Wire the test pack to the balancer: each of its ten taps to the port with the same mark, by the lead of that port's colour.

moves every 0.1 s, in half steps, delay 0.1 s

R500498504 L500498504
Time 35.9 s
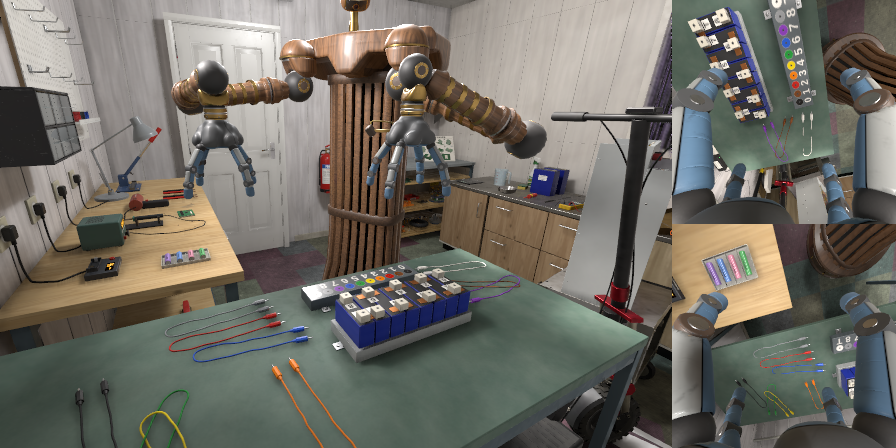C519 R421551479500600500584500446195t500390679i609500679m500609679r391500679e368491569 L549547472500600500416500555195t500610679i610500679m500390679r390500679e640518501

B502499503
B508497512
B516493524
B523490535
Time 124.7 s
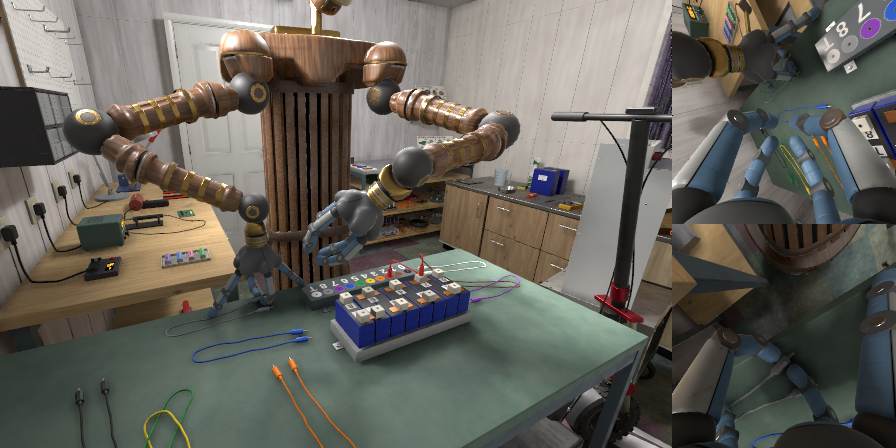C519 R447632459500600500563500422023t500479662i641500662m500521662r358500661e355512453 L491576426430571511560550562030t500525679i525500679m500475679r475500679e614512491

Ri504500496r491501491
Rr493500494
R500496504r496500496
R500478504r499499499
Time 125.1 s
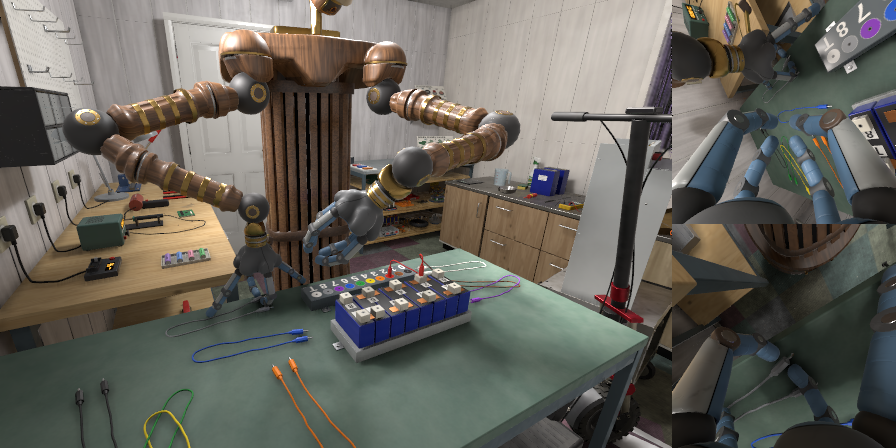C519 R447632459500600500563500422024t500478663i646500657m500521663r354501658e355512453 L491576427430571511560550562030t500525679i525500679m500475679r475500679e614512491

R502458502t500501500r502500501
R502442502r502500502
R502434502i500500501r501500501
R500432502e496446492
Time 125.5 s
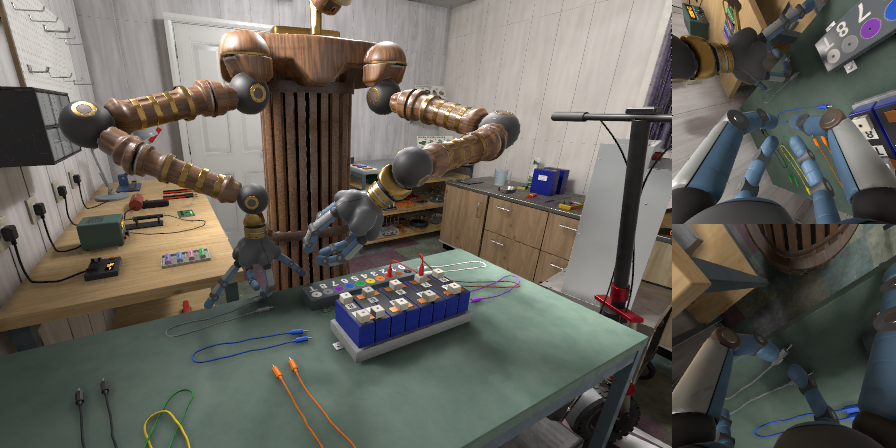C519 R447624459500600500563500422024t500478663i646500657m500522663r354500657e354507453 L491576426430571511560550562030t500525679i525500679m500475679r475500679e614512491

R500434502
R502444502
R502456504
R500476504
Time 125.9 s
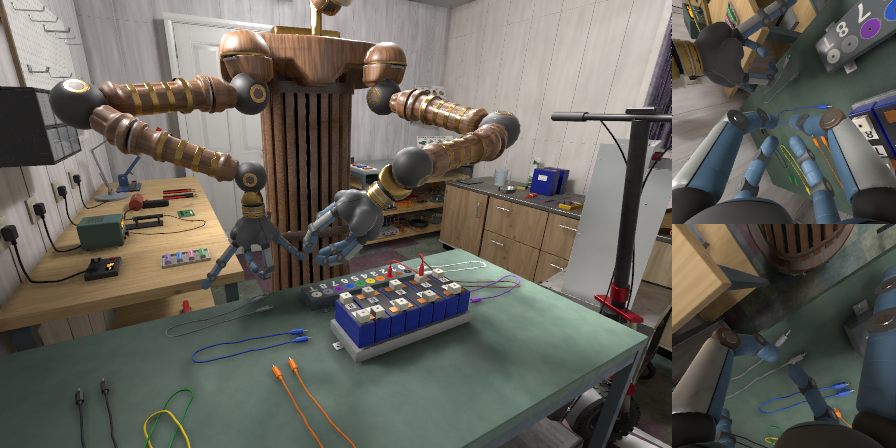C519 R447610459500600500563500422024t500479663i645500658m500522663r354500657e352496453 L491576427430571511560550562030t500525679i525500679m500475679r475500679e615512491

hold
hold
R502500502
hold
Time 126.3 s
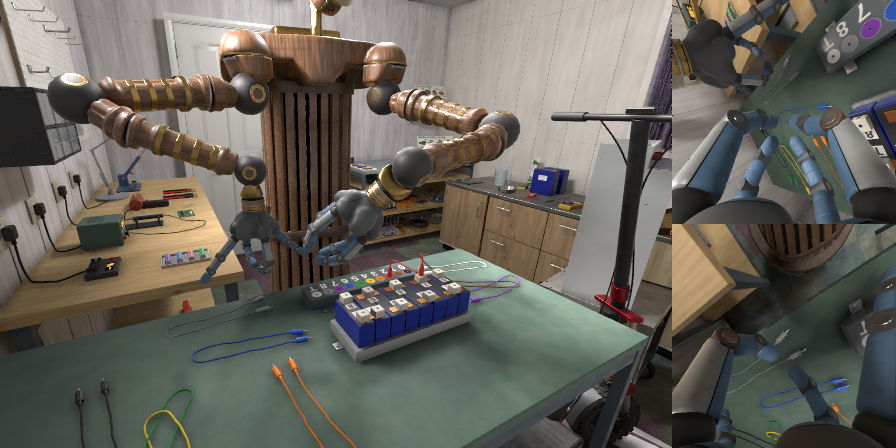C519 R446607459500600500563500422024t500479663i645500658m500522663r354500657e352494453 L491576426430571511560550562030t500525679i525500679m500475679r475500679e614512491

hold
R502498502
hold
R502500502
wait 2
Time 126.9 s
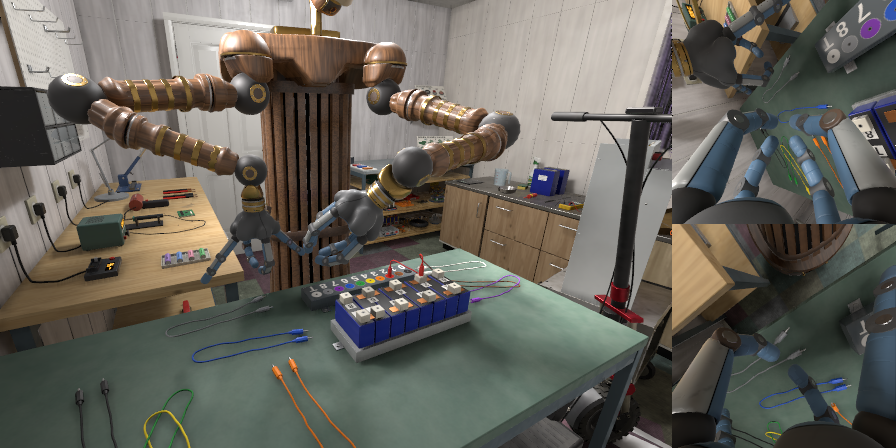C519 R447607459500600500563500422024t500479663i645500658m500522663r354500657e352494452 L491576427430571511560550562030t500525679i525500679m500475679r475500679e615512491

R502528504500496500500
R502558504500492500500
R500568502498490500500e512544493
R500566502498490498500e514536493
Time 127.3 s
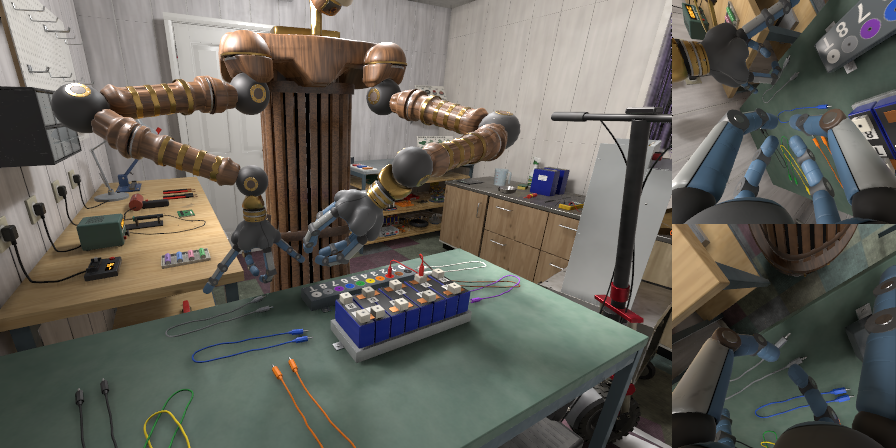C519 R447615459500600500566500425024t500479663i645500658m500522663r354500657e353499452 L491576427430571511560550562030t500525679i525500679m500475679r475500679e615512491

R502558502e514536495
R502546502e510536500
R500532504e506528502
R500524502e508520500
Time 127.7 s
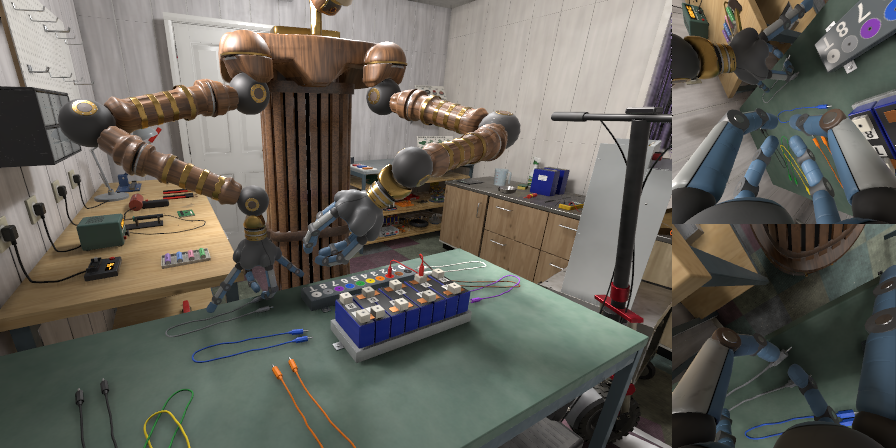C519 R447628459500600500568500427024t500479663i645500658m500522663r354500657e355507452 L491576427430571511560550562030t500525679i525500679m500475679r475500679e615512491

R502518502e506516500
R502514502
R500508502
hold
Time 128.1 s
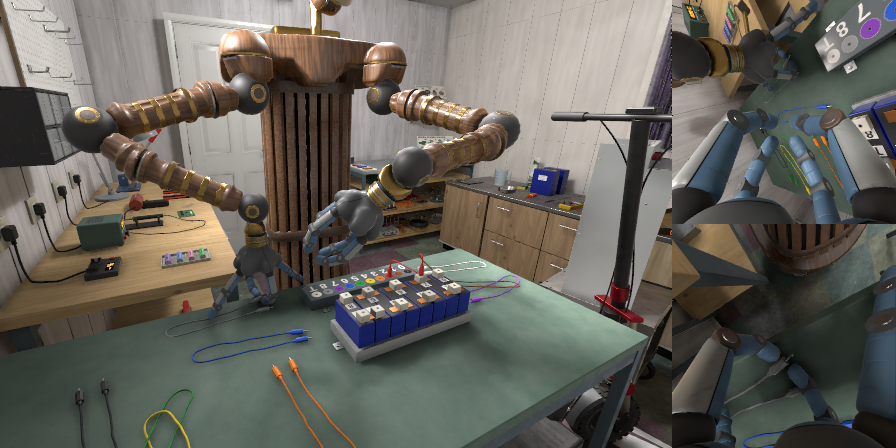C519 R447632459501600500568499427023t500479663i645500658m500522663r354500657e356511452 L491576427430571511560550562030t500525679i525500679m500475679r475500679e615512491

Rt500499500
hold
Rt500502500m500497500
R500500504500502502500t500504500m500495500
R500498506500506502500t500504501
Rt500504501m500496501
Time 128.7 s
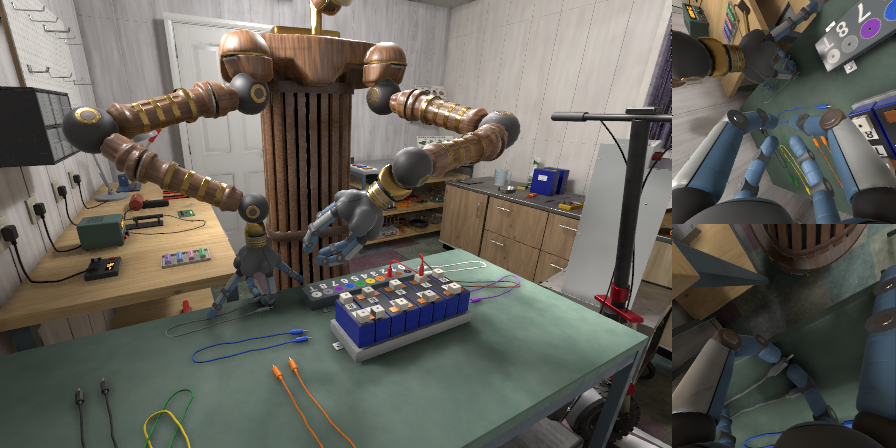C519 R447632459500600500567500426017t500481662i645500658m500518662r354500657e356511452 L491576427430571511560550562030t500525679i525500679m500475679r475500679e614512491

Rt500504500m500496500
Rt500505500m500495500
Rt500505500m500495500
Rt500501499m500498498r501500501
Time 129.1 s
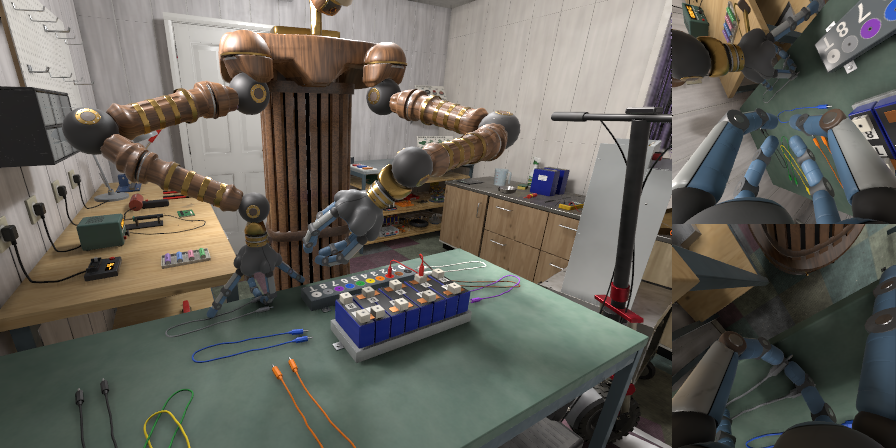C519 R447632459500600500566500425009t500486663i645500658m500515663r354500657e356512453 L491576427430571511560550562030t500525679i525500679m500475679r475500679e614512491

Rt500504495i498500502m500492493r506500505
Rt500508492i494500505m500486488r507500506
Rt500509493i490500508m500486489r508500506
Ri491500507m500486490r508500506
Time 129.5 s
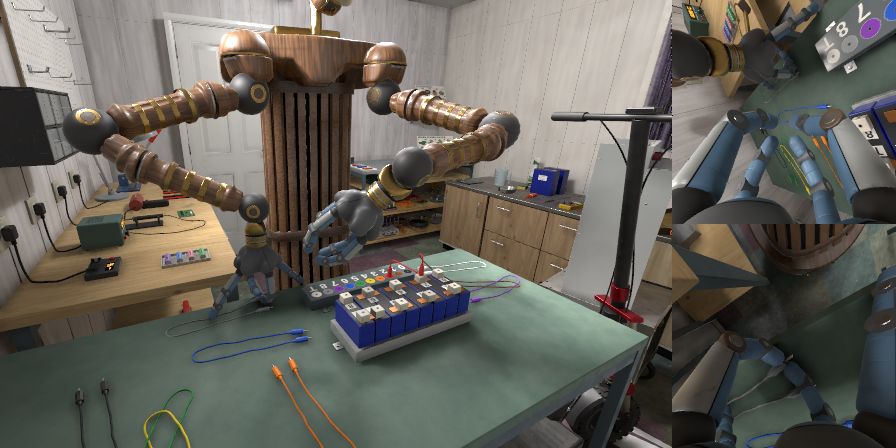C519 R447632459500600500566500425007t500487661i642500661m500513661r358500661e356512453 L491576426430571511560550562030t500525679i525500679m500475679r475500679e614512491

Ri492500506r508500506
Ri492500506r508500506
Rt500509494i492501505r508500506
R502498502i492501505r508500506
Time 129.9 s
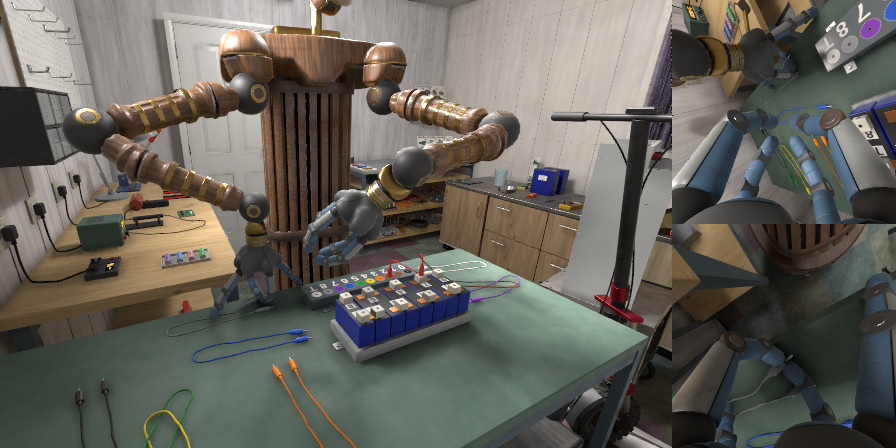C519 R447631459500600500567500425006t500487662i634499667m500513661r361500663e356512452 L491576427430571511560550562030t500525679i525500679m500475679r475500679e614512491

R502478502
R500454500500500498500i492501505m500486490r508500506
R498438492500490496500i492501504r508500505
R495432486498478492500i493500504r508500505
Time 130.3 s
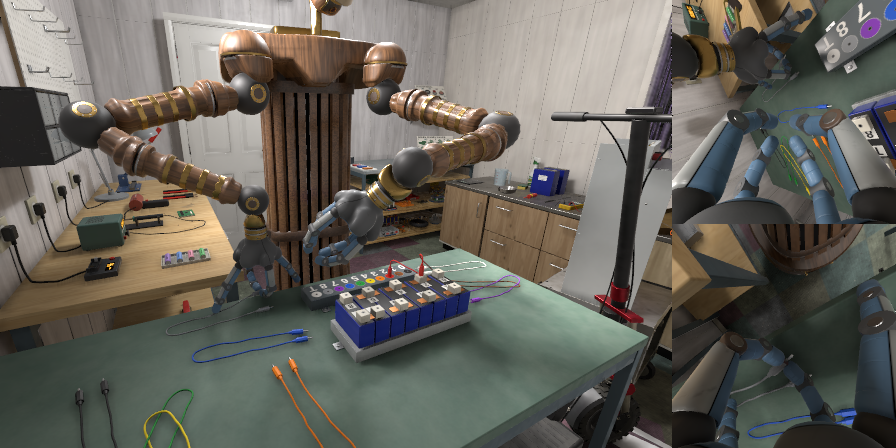C519 R447625459501600500568499426006t500487662i626500672m500513662r369500669e355508452 L491576426430571511560550562030t500525679i525500679m500475679r475500679e614512491

R493420474495462486500r508500505e480390507
R492406462493448482500i495500502r508500504
R490400456491444482500
R492400456489444480500
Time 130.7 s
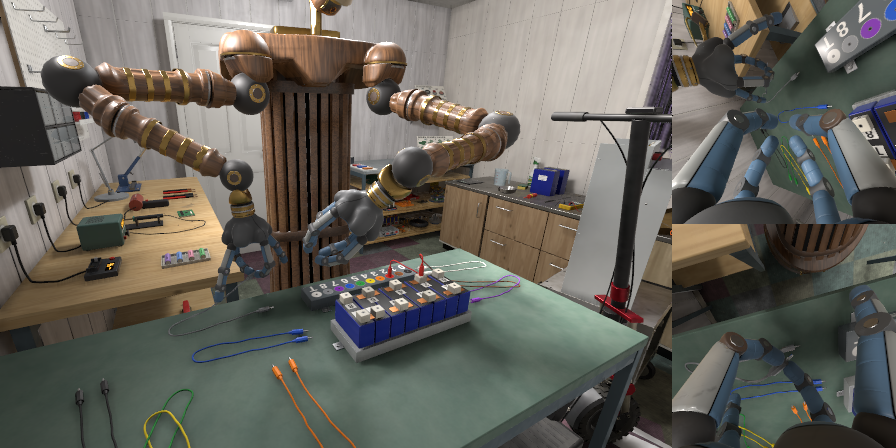C519 R446606452512599497587489452006t500487662i619500676m500513662r379500675e350485454 L491576426430571511560550562030t500525679i525500679m500475679r475500679e615512491

R494404460487446483500i498500501r504500502
R496412464485450485500e508374538
R500416466485454485500
R503420468483456485500
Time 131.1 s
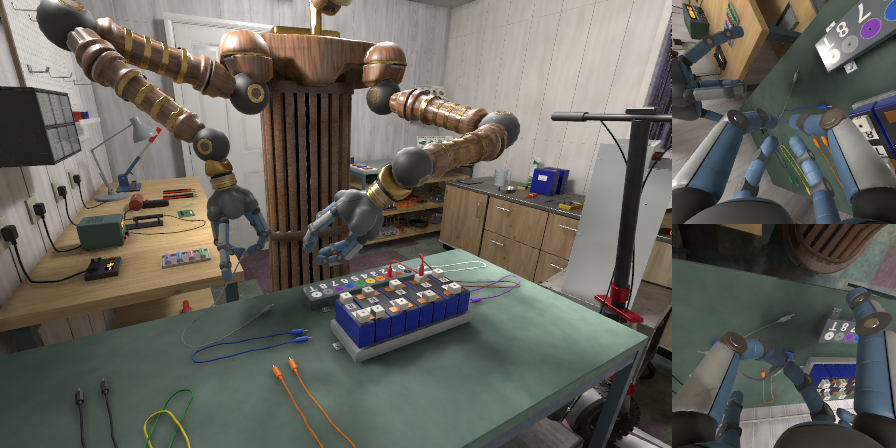C519 R445586443525597495596474492006t500487662i616500677m500513662r383500677e348454463 L491576427430571511560550562030t500525679i525500679m500475679r475500679e615512491

R505424470483458485500e479464555
R507422472483458485500e441526569
R509414470479454485500e421574576
R512404467473448483500e431576569
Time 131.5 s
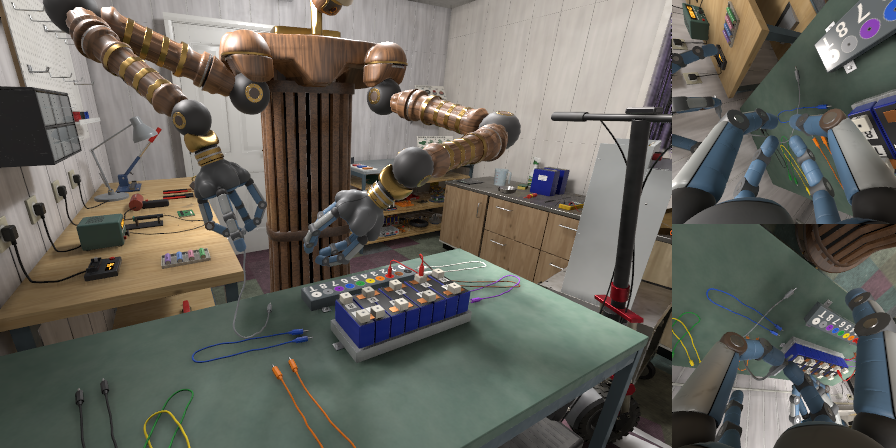C519 R447568435537593494590465527006t500487662i616500677m500513662r384500677e343444476 L491576427430571511560550562030t500525679i525500679m500475679r475500679e614512491

R514398467469446483500
R517398469467448484500
R517410475469454485500e469560531
R511426481473462487500e477556521
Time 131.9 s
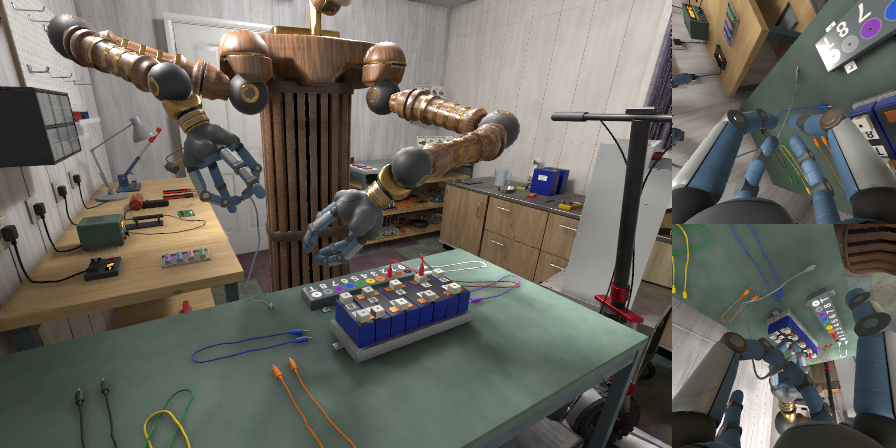C519 R450545428551585491567467567006t500487662i616500677m500513662r384500677e331456490 L491576427430571511560550562030t500525679i525500679m500475679r475500679e615512491

R508438490479470489500e483546515
R504444494484476491500e486540511
R504448496484480493500e490534506
R504448498482480493500e490536506
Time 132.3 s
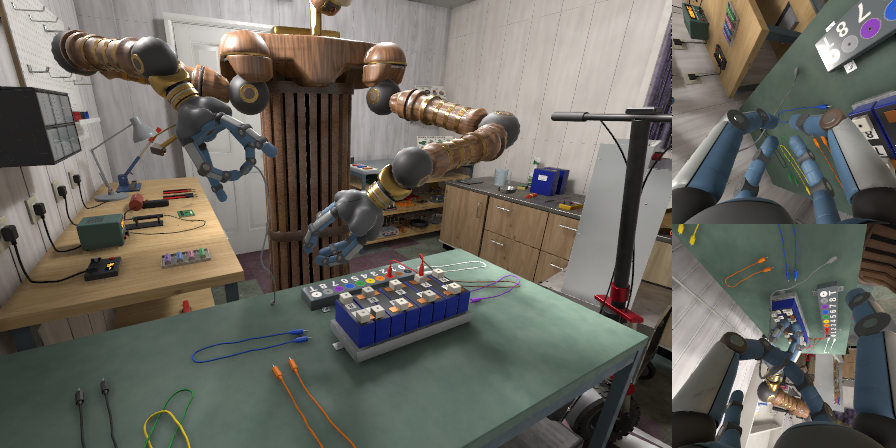C519 R452532425559580490548475584006t500487662i616500677m500513662r384500677e327465495 L491576426430571511560550562030t500525679i525500679m500475679r475500679e615512491

R504446500482478493500e490534506
R502446504482478493500e492534506
R500446504482480493500e492536506
R500448502480480493500e494532504
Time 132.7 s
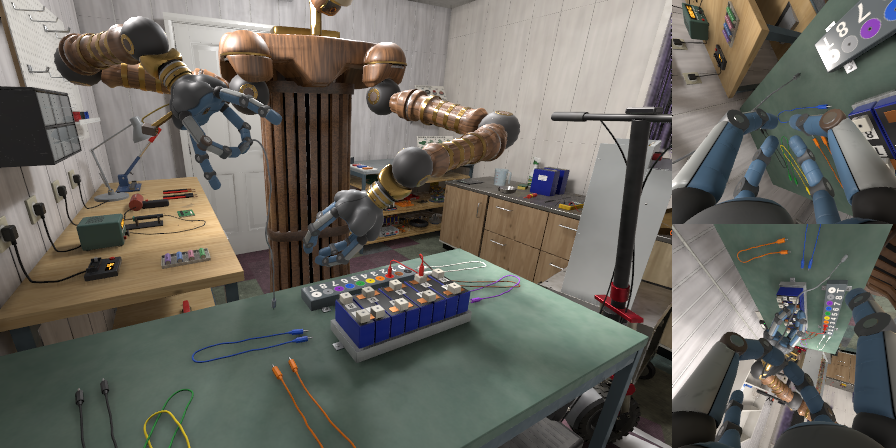C519 R452520425565575489532486594006t500487662i616500677m500513662r384500677e325471497 L491576427430571511560550562030t500525679i525500679m500475679r475500679e615512491

R502452504482480493500e496534498
R500460504486484495500e496528498
R486476511492492496500e493522514
R471492517e489520531
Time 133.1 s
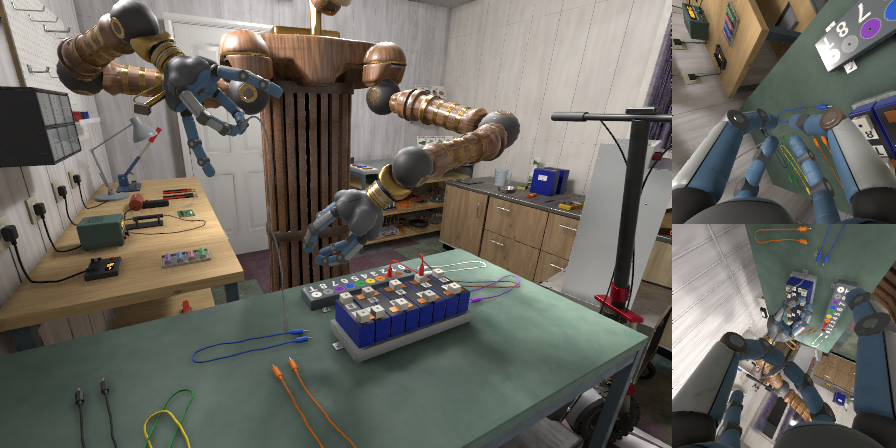C519 R451510425569571489519497598006t500487662i616500677m500513662r384500677e324477499 L491576426430571511560550562030t500525679i525500679m500475679r475500679e615512491

R463498522e490522535
R463500522e490522535
R465500522e492514534
R465498522e494516532
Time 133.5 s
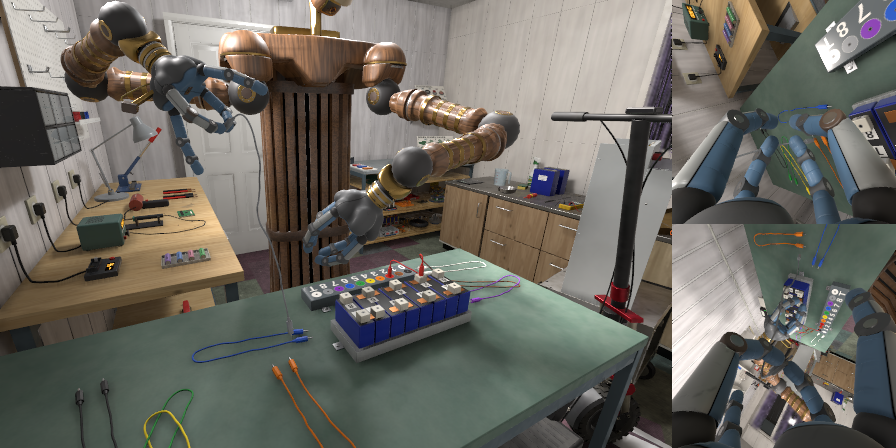C519 R443510429570571488519497598006t500487662i616500677m500513662r384500677e321481508 L491576427430571511560550562030t500525679i525500679m500475679r475500679e615512491

R467498522e495536524
R467498522e497552518
R465498520e499578512
R463498520e506600500
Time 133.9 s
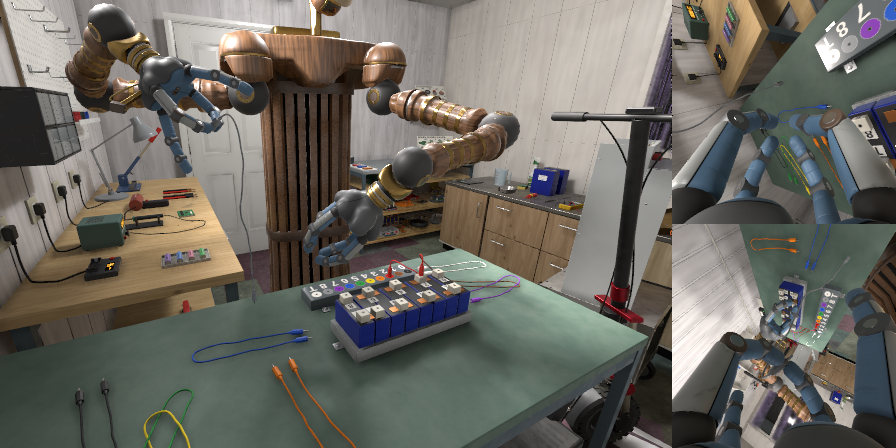C519 R435510432570571488519497598006t500487662i616500677m500513662r384500677e320488515 L491576427430571511560550562030t500525679i525500679m500475679r475500679e615512491

R463500520e512600495
R465500520e516590493
R467500520e516578495
R471500519e516564493
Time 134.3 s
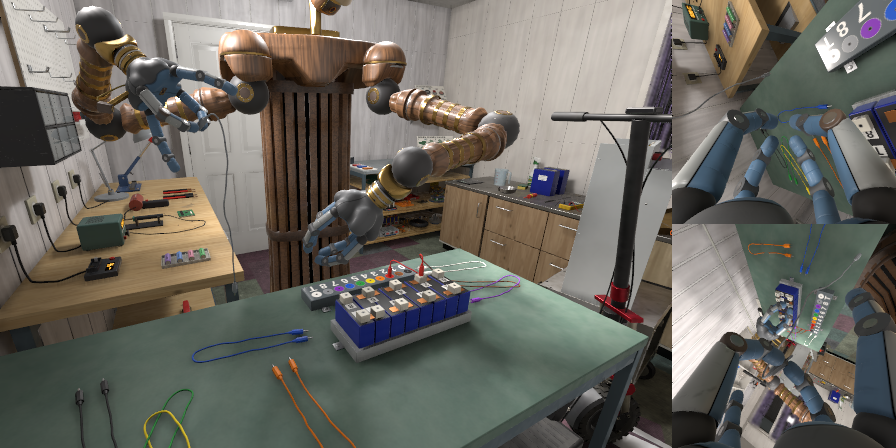C519 R426510436570570488519497598006t500487662i616500677m500513662r384500677e322510517 L491576426430571511560550562030t500525679i525500679m500475679r475500679e615512491

R483498513e510534492
hold
hold
hold
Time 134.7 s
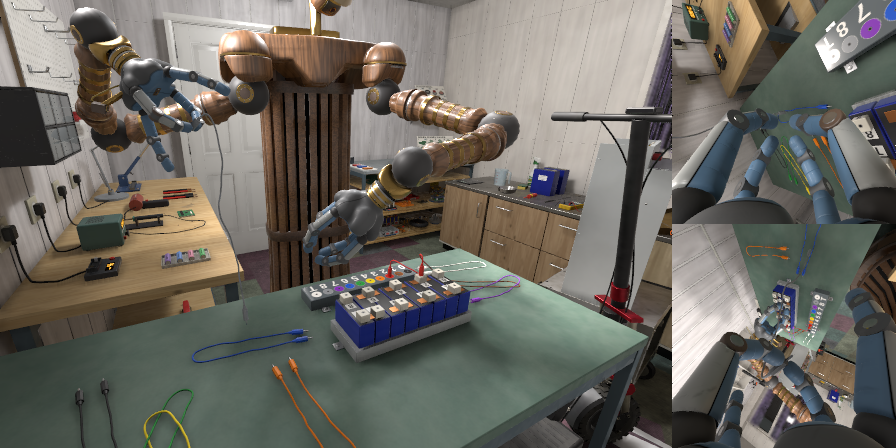C519 R423510438570571489519497598006t500487662i616500677m500513662r384500677e324518517 L491576427430571511560550562030t500525679i525500679m500475679r475500679e615512491

hold
hold
hold
R502496504
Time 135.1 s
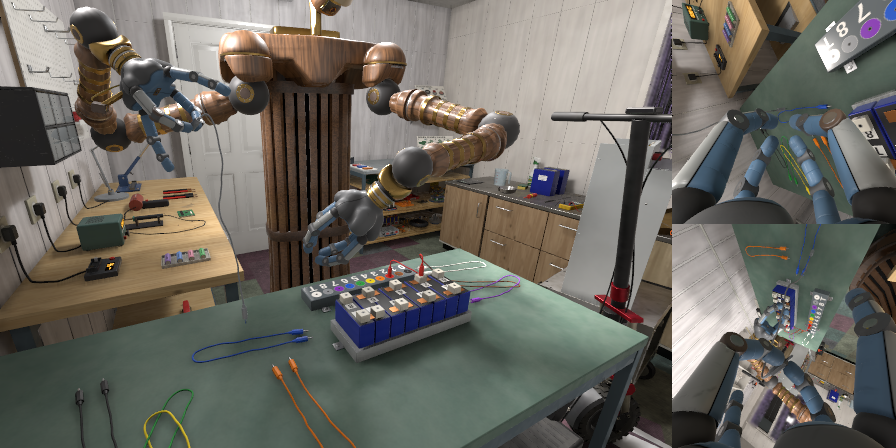C519 R423510438570571489519497598006t500487662i616500677m500513662r384500677e324518517 L491576427430571511560550562030t500525679i525500679m500475679r475500679e615512491

hold
hold
R500498504
hold
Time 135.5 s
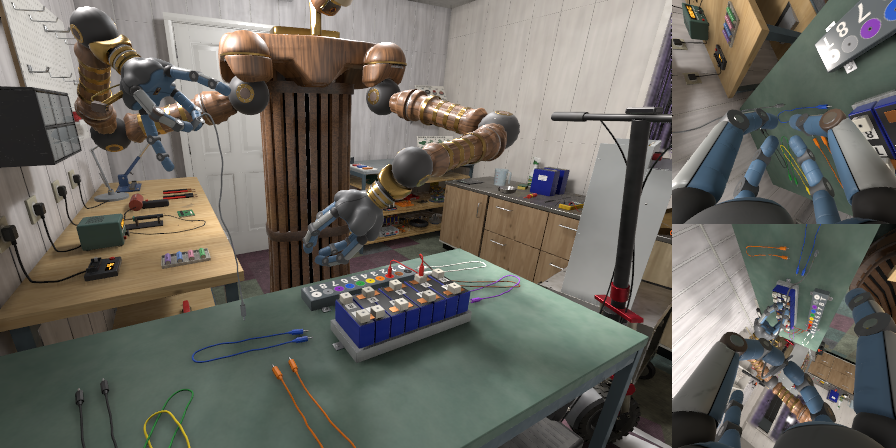C519 R423510438570571489519497598006t500487662i616500677m500513662r384500677e324518517 L491576427430571511560550562030t500525679i525500679m500475679r475500679e615512491

hold
R502498504
hold
hold
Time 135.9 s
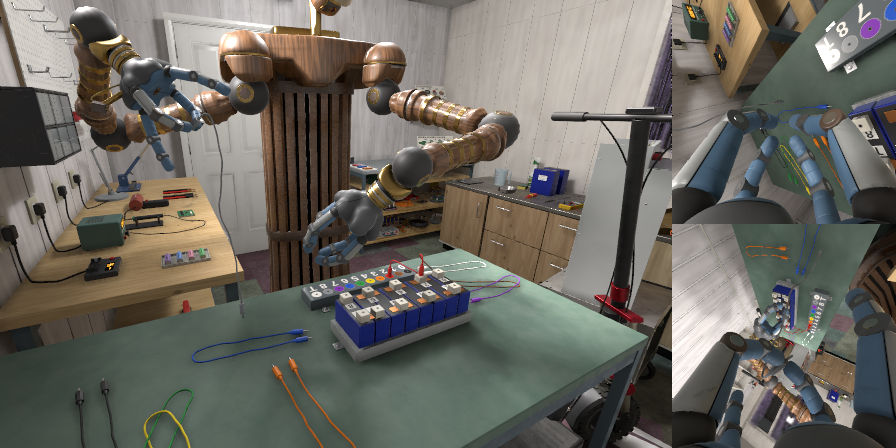C519 R423510438570571489519497598006t500487662i616500677m500513662r384500677e324518517 L491576427430571511560550562030t500525679i525500679m500475679r475500679e615512491

hold
hold
hold
hold
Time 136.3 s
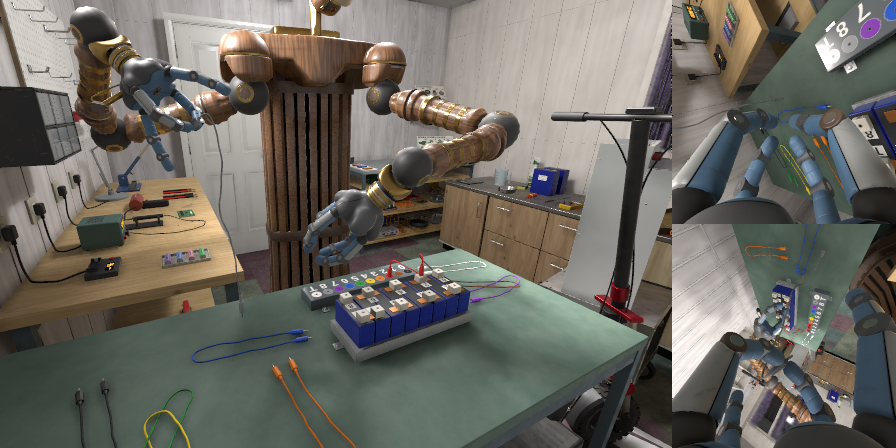C519 R423510438570571489519497598006t500487662i616500677m500513662r384500677e324518517 L491576427430571511560550562030t500525679i525500679m500475679r475500679e615512491

hold
hold
hold
hold
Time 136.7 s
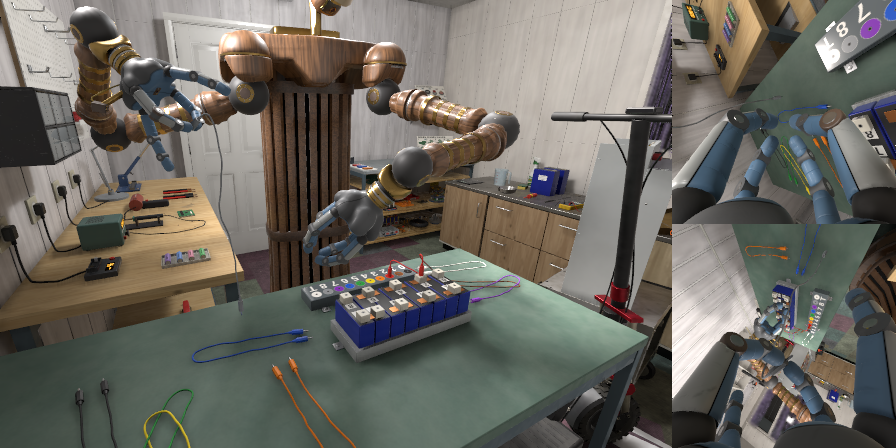C519 R423510438570571489519497598006t500487662i616500677m500513662r384500677e324518517 L491576427430571511560550562030t500525679i525500679m500475679r475500679e615512491

hold
hold
hold
hold
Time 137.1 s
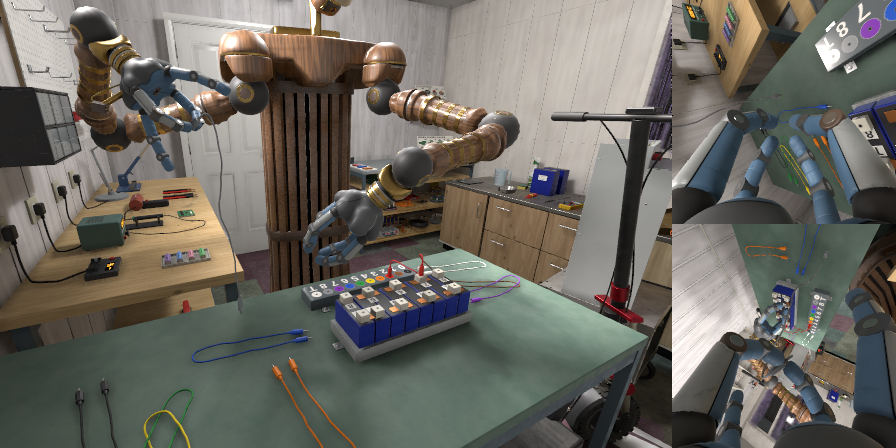C519 R423510438570571489519497598006t500487662i616500677m500513662r384500677e324518517 L491576427430571511560550562030t500525679i525500679m500475679r475500679e615512491

hold
hold
hold
hold
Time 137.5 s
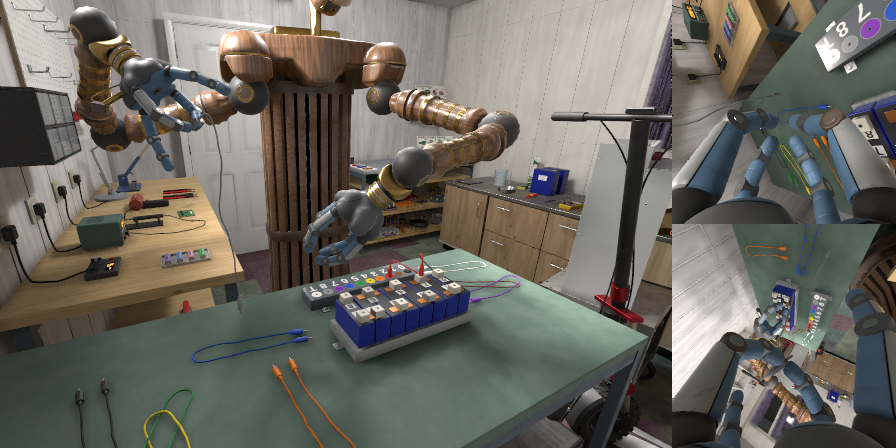C519 R423510438570571489519497598006t500487662i616500677m500513662r384500677e324518517 L491576427430571511560550562030t500525679i525500679m500475679r475500679e615512491

hold
hold
hold
hold
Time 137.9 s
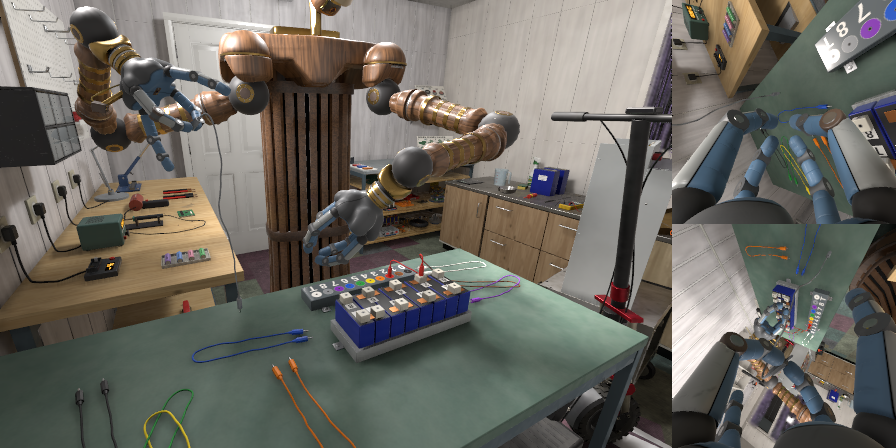C519 R423510438570571489519497598006t500487662i616500677m500513662r384500677e324518517 L491576427430571511560550562030t500525679i525500679m500475679r475500679e615512491

hold
hold
hold
hold
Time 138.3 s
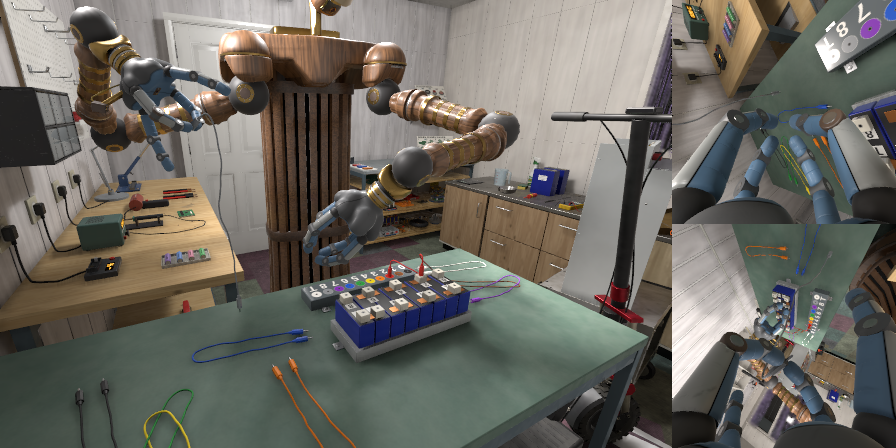C519 R423510438570571489519497598006t500487662i616500677m500513662r384500677e324518517 L491576427430571511560550562030t500525679i525500679m500475679r475500679e615512491

hold
hold
hold
hold
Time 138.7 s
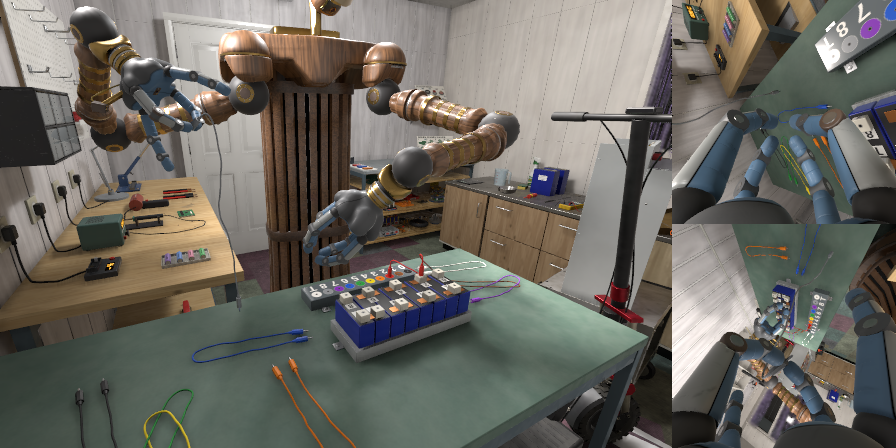C519 R423510438570571489519497598006t500487662i616500677m500513662r384500677e324518517 L491576427430571511560550562030t500525679i525500679m500475679r475500679e615512491

hold
hold
hold
hold
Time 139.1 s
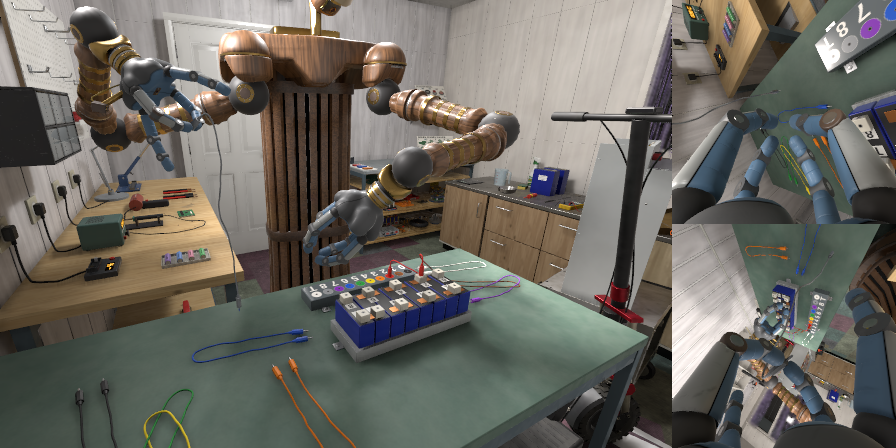C519 R423510438570571489519497598006t500487662i616500677m500513662r384500677e324518517 L491576427430571511560550562030t500525679i525500679m500475679r475500679e615512491

hold
R512518501e513536483
R522538501e529572471
R526546499e535582470
